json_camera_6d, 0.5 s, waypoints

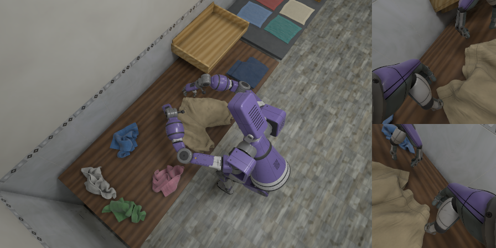R 30 -226 1730, -2 41 91, -99 -13 4, 50, tips 15 14 125, 21 80 126, 4 79 125, -12 80 122. L -124 -79 1672, -1 41 91, 40 84 -37, 50, tips 15 -14 124, 21 -80 125, 4 -80 125, -12 -80 121. Base. Camera 1583, 2 -41 -91
{"right": {"position": [0.030, -0.226, 1.730], "rotation": [-0.135, 0.904, -0.406, -0.991, -0.130, 0.039], "gripper": 0.050, "thumb": [0.015, 0.014, 0.125], "index": [0.021, 0.080, 0.126], "middle": [0.004, 0.079, 0.125], "ring": [-0.012, 0.080, 0.122]}, "left": {"position": [-0.124, -0.079, 1.672], "rotation": [0.918, -0.356, 0.176, 0.397, 0.838, -0.375], "gripper": 0.050, "thumb": [0.015, -0.014, 0.124], "index": [0.021, -0.080, 0.125], "middle": [0.004, -0.080, 0.125], "ring": [-0.012, -0.080, 0.121]}, "base": [0.000, 0.000, 0.000]}

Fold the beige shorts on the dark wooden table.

{"right": {"position": [0.003, -0.214, 1.775], "rotation": [-0.132, 0.905, -0.404, -0.991, -0.130, 0.032], "gripper": 0.051, "thumb": [0.015, 0.014, 0.125], "index": [0.021, 0.080, 0.125], "middle": [0.004, 0.079, 0.125], "ring": [-0.012, 0.079, 0.122]}, "left": {"position": [-0.132, -0.077, 1.715], "rotation": [0.917, -0.357, 0.180, 0.399, 0.840, -0.367], "gripper": 0.051, "thumb": [0.015, -0.014, 0.125], "index": [0.021, -0.080, 0.125], "middle": [0.004, -0.080, 0.125], "ring": [-0.012, -0.080, 0.121]}, "base": [0.000, 0.000, 0.000]}
